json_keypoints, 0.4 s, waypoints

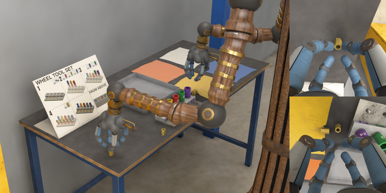R 533 -163 134, 15 3 -99, 53 84 11, 30, tips 0 -25 179, 25 0 179, 0 25 178, -25 0 179. L 522 536 59, 16 2 -99, -77 63 -11, 32, tips 0 26 179, 25 0 179, 0 -26 179, -25 0 179. Base. Camera -614 1698 1166, 55 -69 -47, -78 -63 0
{"right": {"points": [514.7, -166.1, 252.4, 519.8, -184.0, 131.3, 546.5, -142.0, 136.5], "thumb": [0.0, -25.0, 178.9], "index": [24.6, 0.0, 178.8], "middle": [-0.1, 24.7, 178.4], "ring": [-24.9, 0.0, 178.8]}, "left": {"points": [503.4, 534.3, 177.9, 502.1, 552.8, 56.5, 542.1, 520.1, 62.2], "thumb": [0.0, 25.9, 178.9], "index": [25.3, 0.4, 178.7], "middle": [0.2, -25.7, 178.7], "ring": [-25.1, -0.3, 178.6]}, "base": [0.0, 0.0, 0.000]}

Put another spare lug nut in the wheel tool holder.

{"right": {"points": [514.7, -166.1, 252.4, 519.8, -184.1, 131.2, 546.6, -141.8, 136.5], "thumb": [0.0, -25.5, 178.8], "index": [24.6, 0.0, 178.7], "middle": [-0.1, 24.9, 178.5], "ring": [-24.8, 0.0, 178.5]}, "left": {"points": [503.5, 534.1, 146.7, 502.1, 552.9, 25.4, 542.3, 519.9, 31.1], "index": [25.7, 0.4, 178.8], "middle": [0.2, -26.1, 178.8], "ring": [-25.5, -0.3, 178.8]}, "base": [-0.2, -0.1, 0.000]}
